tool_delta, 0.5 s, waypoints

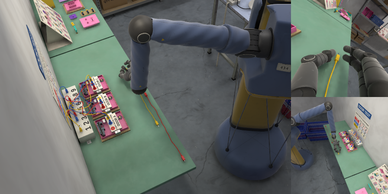R -243 1326 1329, -37 40 84, 73 -42 53, 20, tips 0 -22 177, 15 21 178, -15 21 178. Base. Camera 1375, -6 78 63, 100 8 0

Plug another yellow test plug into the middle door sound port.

R499498501500500500500t500499500i500500500m500500500 B500500500
